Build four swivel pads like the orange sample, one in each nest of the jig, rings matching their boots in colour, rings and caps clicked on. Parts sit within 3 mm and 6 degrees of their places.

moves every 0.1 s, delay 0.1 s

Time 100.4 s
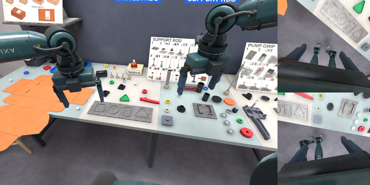C540 R547569335499600501598501521110e599492285 L450582332500600499598500522110e394521282

hold
R501500500
R504500500500501500500
R509499501501502500500
R515499501501503499500
R521499500501505499500e510502488
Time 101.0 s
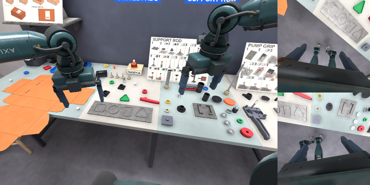C540 R549569335499600501598500520110e601492284 L450582332500600499598500522110e394521282

R525499499502506499500e513503484
R529500497502506499500e517507482
R532502495501507500500e519510481
R533505494501508500500
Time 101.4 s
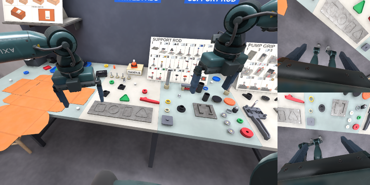C540 R562568334501600504599499510110e609496275 L450582332500600499598500522110e394521282

R532508492500507500500
R530511490499507501500
R526515488499506502500
R521518487499505502500e519528483
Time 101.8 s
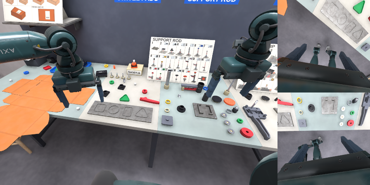C540 R576573330499600504600501499110e618505266 L450582332500600499598500522110e394521282

R515521487498503502500e518533488
R508524488497501503500e516534491
R501525489497500504500e513535495
R494526490497498503500e510537501
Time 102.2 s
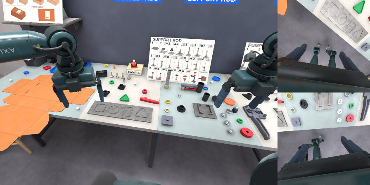C540 R581582325494600501600506495110e625520261 L450582332500600499598500522110e394521282

R488525492498496502500e507536505
R484523493498494502500e504534508
R480521495498492502500e500531514
R477518497499491501500e499527517
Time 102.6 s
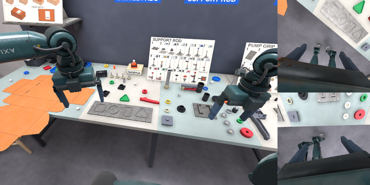C540 R575593321491600497600510502110e627535265 L450582332500600499598500522110e394521282

R476515499500490500500e495526519
R476512499501489499500e494522521
R477510500501489498500e493517521
R478507501502490498500e492511521
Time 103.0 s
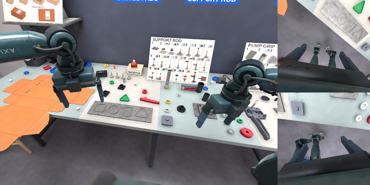C540 R566599321491600495598509516110e625543272 L450582332500600499598500522110e394521282

R481505501502491497500e491508520
R484503501502492497500e491506518
R486502501502492498500e492503515
R489501502502493498500e493501513
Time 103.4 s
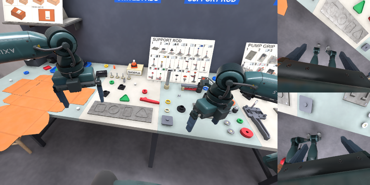C540 R557602321496600497595504530110e622547281 L450582332500600499598500522110e394521282

R492500502502495498500e496500509
R495500501501497498500e495500508
R497500500501498499500
hold
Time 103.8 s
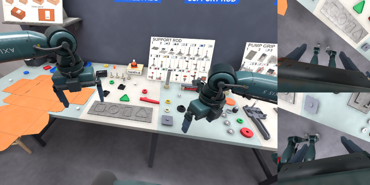C540 R553602322500600500593500538110e619547285 L450582332500600499598500522110e394521282

R500500500500500500500
hold
hold
B502501499
B508504494
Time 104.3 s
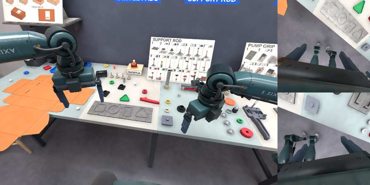C540 R553602322500600500592500539110e619547286 L450582332500600499598500522110e394521282

B517508488
B526512481
B535516475
B543520470
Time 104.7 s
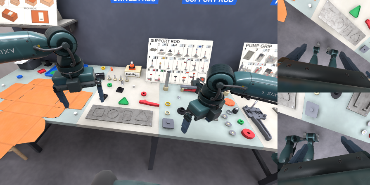C540 R553602322500600500592500539110e619547286 L450582332500600499598500522110e394521282

B550522466
B555524462
B558525459
B559526458
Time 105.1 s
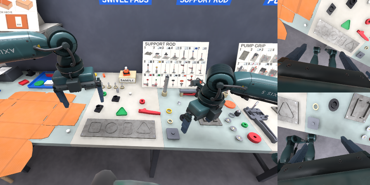C540 R553602322500600500592500538110e620547285 L450582332500600499598500522110e396521278

B560527457
B559526458
B557525460
B553523463
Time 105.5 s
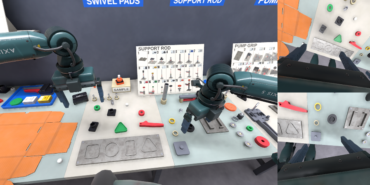C540 R553602322500600500592500538110e620547285 L450582332500600499598500522110e396521278

B547521467
B540518472
B532515477
B524511483
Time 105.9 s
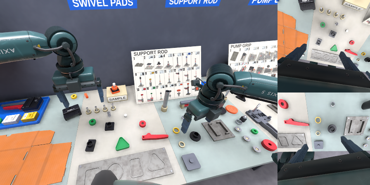C540 R553602322500600500592500538110e620547285 L450582332500600499598500522110e395521279

B515507489
hold
hold
hold
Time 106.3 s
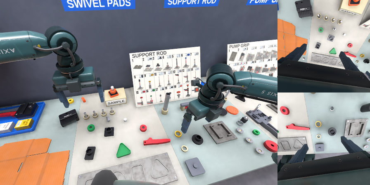C540 R553602322500600500592500538110e619547286 L450582332500600499598500522110e394521282

hold
hold
hold
hold
L508508496500503500463
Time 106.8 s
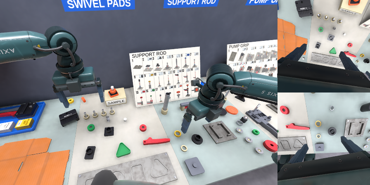C540 R553602322500600500592500539110e619547286 L450582332500600499598500522110e394521282

L517517491500506500500
L525526486500508500500
L530531483500510500500
L532534482500512500500
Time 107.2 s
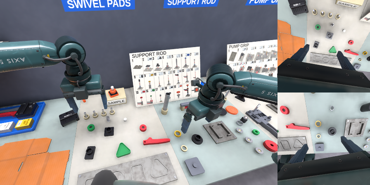C540 R553602322500600500592500538110e619547286 L457589328500600499599500514089e396524284

L532535482500512500500
L531536483501512500500
L530537484501512500500
L529537485500512500500e523517513
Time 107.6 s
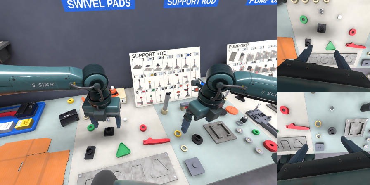C540 R553602322500600500592500538110e619547286 L472606319500600500600500493073e406534292

L527535486500511500500
L520527489500508500500
L513518492500505500500
L506509497500503499500
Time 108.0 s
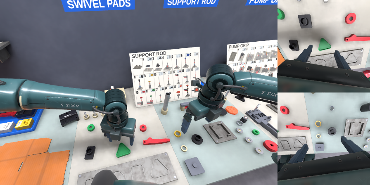C540 R553602322500600500592500538110e619547286 L483620313499600500598500479073e415540296

hold
L500500500500500500500
hold
L500501500
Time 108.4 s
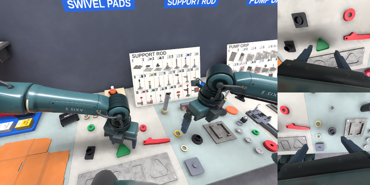C540 R553602322500600500592500539110e619547286 L484622313500600500597500477073e415541296

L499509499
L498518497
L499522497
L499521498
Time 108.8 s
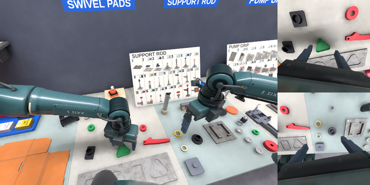C540 R553602322500600500592500538110e619547286 L483627312500600500597500477073e416544296

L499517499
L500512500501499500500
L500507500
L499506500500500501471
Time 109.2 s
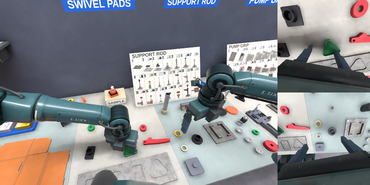C540 R553602322500600500592500538110e619547286 L483632312500600500597500478073e416547296

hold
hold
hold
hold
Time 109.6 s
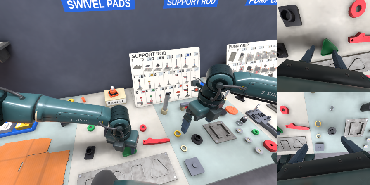C540 R553602322500600500592500538110e619547286 L484632312502600500597498478049e416547296

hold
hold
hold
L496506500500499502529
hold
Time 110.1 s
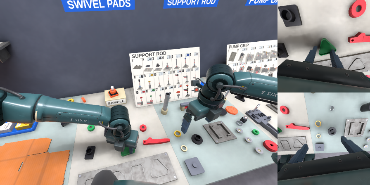C540 R553602322500600500592500538110e619547286 L484632312502600500597498478044e416547296

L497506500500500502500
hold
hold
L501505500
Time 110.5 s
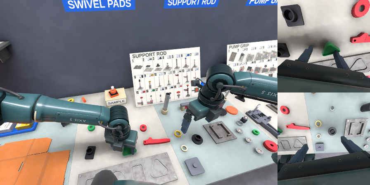C540 R553602322500600500592500538110e619547286 L483633312501600500597499478073e416547296

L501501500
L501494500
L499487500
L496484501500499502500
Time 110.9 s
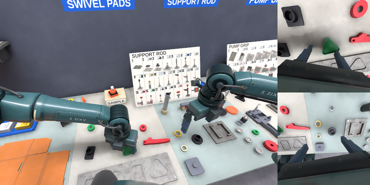C540 R553602322500600500592500538110e619547286 L483630312500600500597500478073e415545296

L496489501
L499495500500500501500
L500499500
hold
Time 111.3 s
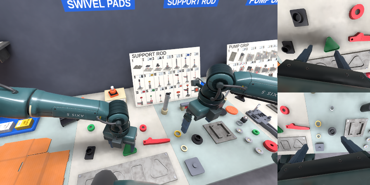C540 R553602322500600500592500538110e619547286 L482627312498600500598502478073e415543296

hold
L508499502
L517497503500501499500
L519497503
L515498502500500499500
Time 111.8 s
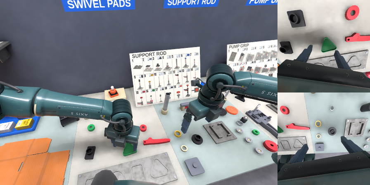C540 R553602322500600500592500538110e619547286 L486626313499600500597501477073e419544297

L509499501
hold
hold
hold
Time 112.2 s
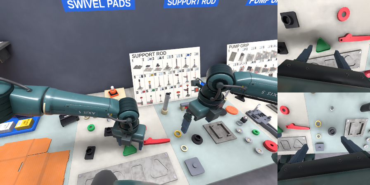C540 R553602322500600500592500538110e619547286 L490626313500600500597500478073e421544298

L499511500
L499520500
L500520500500500499500
L500514500
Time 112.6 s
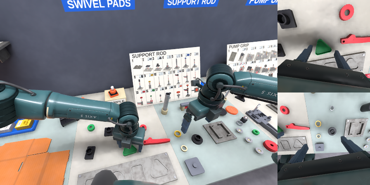C540 R553602322500600500592500538110e619547286 L490632313500600500597500478073e422548297

L499507500
hold
hold
L500500500500500500470
hold
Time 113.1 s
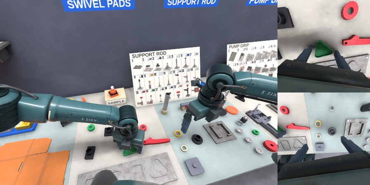C540 R553602322500600500592500538110e619547286 L489634313500600500597500478073e422549297

hold
hold
hold
hold
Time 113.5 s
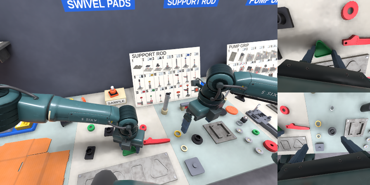C540 R553602322500600500592500538110e619547286 L489634313500600500597500478054e422549297

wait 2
L502490499500501500500
L506480497
L517474491500502500500
L529475484
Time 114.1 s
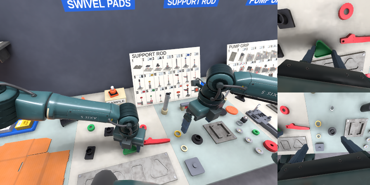C540 R553602322500600500592500538110e619547286 L491628312501600500597500477054e423545298

L537483480500503501500
L541493478500503501500e536498505
L541503478500503500500e539503503
L538510479
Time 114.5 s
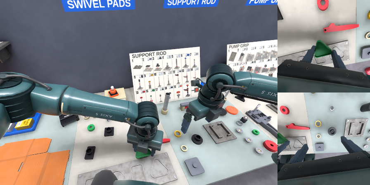C540 R553602322500600500592500538110e619547286 L506622304499600500596501473054e435543300

L529510484500502499500
L519507490
L510504495
hold
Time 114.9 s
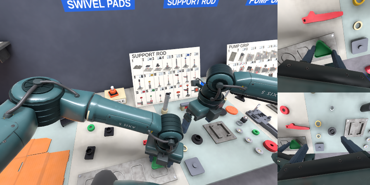C540 R553602322500600500592500538110e619547286 L518626297500600500595500470054e447547299

hold
hold
L498504494
L496508490500500501500
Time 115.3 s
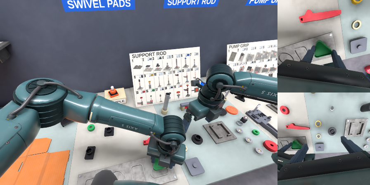C540 R553602322500600500592500539110e619547286 L519627295500600500595500470054e448547299

L497509492
L499509496
L500509499
L500508500
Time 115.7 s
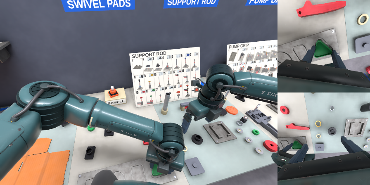C540 R553602322500600500592500538110e619547286 L518631293499600500595501470054e448549299

hold
hold
hold
L500500500500500500512
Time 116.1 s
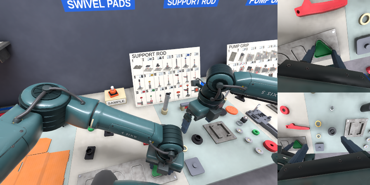C540 R553602322500600500592500538110e619547286 L518632293500600500595501470054e448550299

hold
hold
hold
L499495500
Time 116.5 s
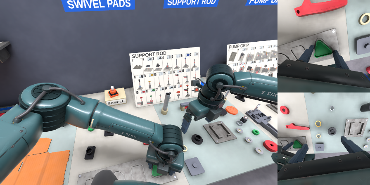C540 R553602322500600500592500538110e619547286 L518632293500600500595501470066e448550299

L496485500500499500500
L484480500500498500500
L467482498499497500500
L454487498499495500500
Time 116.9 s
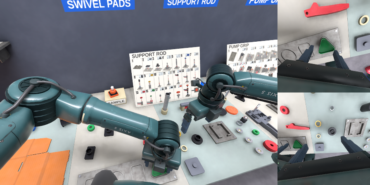C540 R553602322500600500592500539110e619547286 L511624293500600500596500473066e440545300

L447491498500495500500
L446493497500495500500
L446493497500495500500
L446493497500495500500
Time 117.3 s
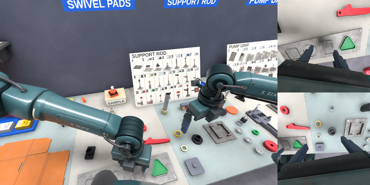C540 R553602322500600500592500538110e619547286 L487621292500600500598500480066e416539296

L446493497499496501500
L447493497499496501500
L447494498500495501500e454487469
L446494498500495500500
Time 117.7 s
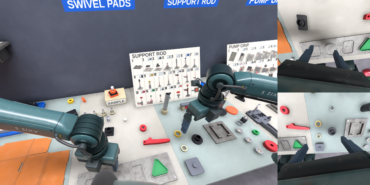C540 R553602322500600500592500538110e619547286 L466618291500600499599500486066e399536288

L446493497500495500500
L445493497500495501500
L446493497500495501500
L446493497499495501500
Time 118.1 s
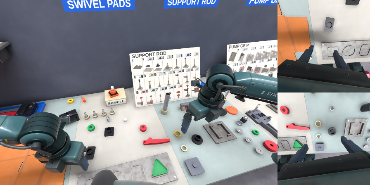C540 R553602322500600500592500538110e619547286 L439615290500600500600500495066e374532263

L446493497499495500500
L446493498500495500500e480500446
L448493497500496501500
L457494498500496501500
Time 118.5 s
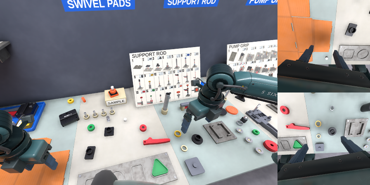C540 R553602322500600500592500538110e619547286 L416611290501600500600499502066e365532239

L470496498
L483498500
L493499500
hold
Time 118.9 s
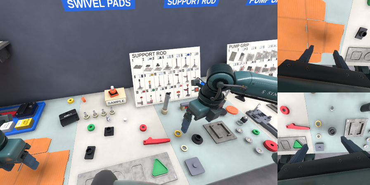C540 R553602322500600500592500538110e619547286 L407610289500600500600500504066e363534231

L500500500500499500500
hold
B499499500
B498495498
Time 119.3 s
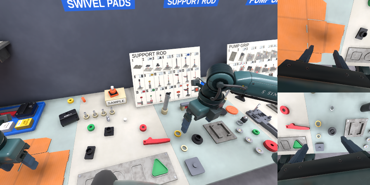C540 R553602322500600500592500538110e619547286 L407610289501600500600499505066e363534231

L501500500 B497490496
B495485494
B493481493
B491476491
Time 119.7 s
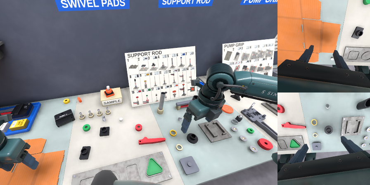C540 R553602322500600500592500538110e618547286 L407610289501600500600499505066e362534231

B490473489
B490470488
B489467487
B488465487
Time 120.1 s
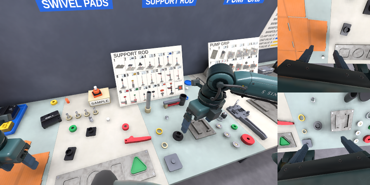C540 R553602322500600500592500538110e619547286 L407610289501600500600499505066e363534231

B487465486
B487465486
B487465486
B488466486
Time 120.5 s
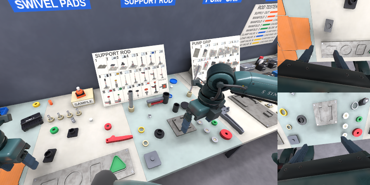C540 R553602322500600500592500538110e617547286 L407610289500600500600500505066e361534231

B489468487
B489470488
B490473490
B492477491
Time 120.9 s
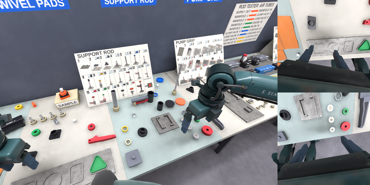C540 R553602322500600500592500538110e617547286 L407610289500600500600500505066e362534231

B494481493
B495486494
B497491496
B498496498
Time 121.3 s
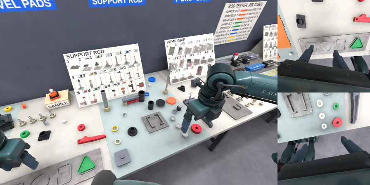C540 R553602322500600500592500539110e619547286 L407610289500600500600500505066e363534232

B500498499
B502496499
B504493497
B505489496
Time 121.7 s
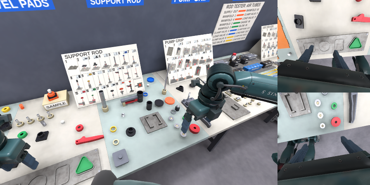C540 R553602322500600500592500538110e619547286 L407610289500600500600500505066e363534232

B507486494
B508483493
B510480492
B511477491
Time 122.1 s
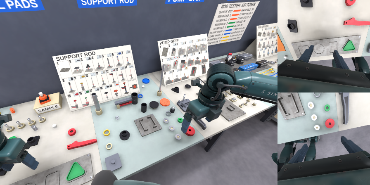C540 R553602322500600500592500538110e619547286 L407610289501600500600499505066e363534232

B512474489
B513472488
B515470487
B516467487
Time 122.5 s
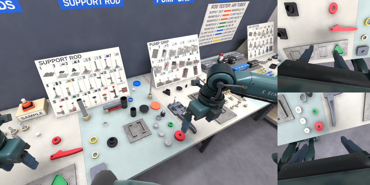C540 R553602322500600500592500538110e619547286 L407610289500600500600500505066e363534232

B516466486
B516465485
B517463485
B518462485
